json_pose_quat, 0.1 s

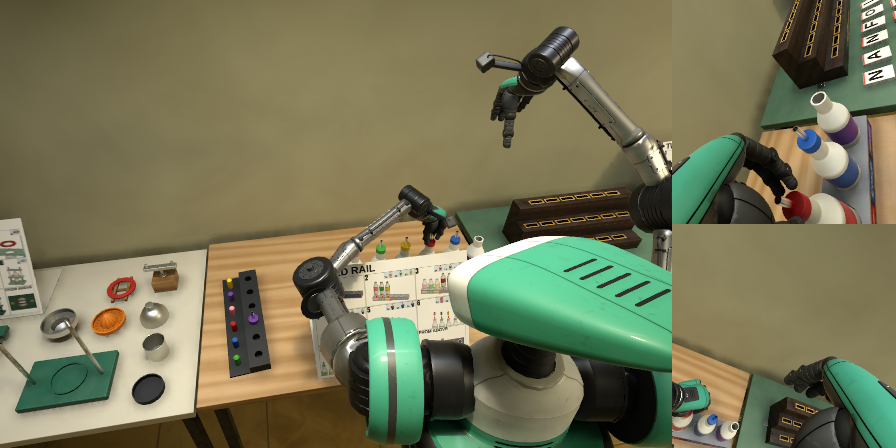R 497 -57 606, 0 0 -100, 100 -9 0, 96, tips 15 -12 123, 21 106 124, 4 106 125, -13 107 122, -28 104 102. L 592 18 198, 2 0 -100, -72 69 -1, 24, tips 15 -26 125, 24 -65 126, 7 -66 126, -10 -42 56, -22 -42 51. Base. Camera -322 283 1049, 75 1 -66, 1 -100 0
{"right": {"position": [0.497, -0.057, 0.606], "rotation": [0.001, -0.737, -0.675, 0.002], "gripper": 0.096, "thumb": [0.015, -0.012, 0.123], "index": [0.021, 0.106, 0.124], "middle": [0.004, 0.106, 0.125], "ring": [-0.013, 0.107, 0.122], "little": [-0.028, 0.104, 0.102]}, "left": {"position": [0.592, 0.018, 0.198], "rotation": [0.008, -0.394, 0.919, -0.002], "gripper": 0.024, "thumb": [0.015, -0.026, 0.125], "index": [0.024, -0.065, 0.126], "middle": [0.007, -0.066, 0.126], "ring": [-0.010, -0.042, 0.056], "little": [-0.022, -0.042, 0.051]}, "base": [0.000, 0.000, 0.000]}

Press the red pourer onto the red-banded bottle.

{"right": {"position": [0.496, -0.058, 0.606]}, "left": {"position": [0.590, 0.023, 0.232], "rotation": [0.008, -0.380, 0.925, -0.002], "gripper": 0.034, "thumb": [0.015, -0.020, 0.125], "index": [0.024, -0.073, 0.126], "middle": [0.007, -0.073, 0.126], "ring": [-0.010, -0.042, 0.058], "little": [-0.022, -0.041, 0.053]}}
